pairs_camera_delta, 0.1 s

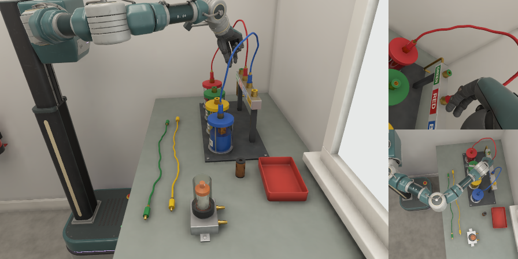R 137 -251 971, 30 86 41, 37 -50 78, 29, tips 15 25 124, 24 69 125, 6 69 125, -10 40 69, -22 39 60. Base. Camera 1356, -5 -87 -49

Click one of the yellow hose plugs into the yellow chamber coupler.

position x=-53 y=-4 z=+8 rotation rx=+4.6 ry=+5.8 rz=+5.5 thumb thumb_x=+0 thumb_y=+0 thumb_z=+0 index index_x=+0 index_y=+0 index_z=+0 middle middle_x=+0 middle_y=+0 middle_z=+0 ring ring_x=+1 ring_y=+0 ring_z=-1 little little_x=+0 little_y=+0 little_z=+0 | base forward=+0 left=+0 turn_left=+0.0
